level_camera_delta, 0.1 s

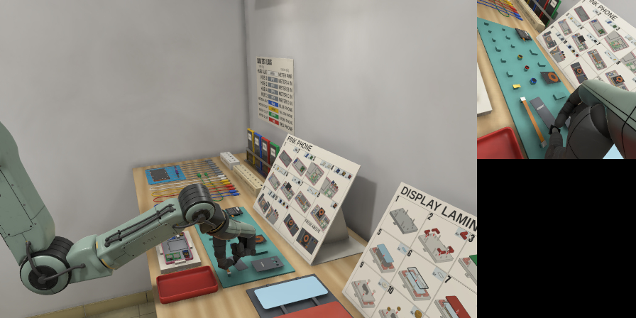R -41 566 902, 2 100 3, 64 -3 77, 2, tips 22 41 129, 24 70 131, 8 53 82, -13 50 73. Camera 603, -2 29 96, 100 5 0

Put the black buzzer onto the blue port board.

R470493527500511500498t500503499i500497499m500500500r500500500
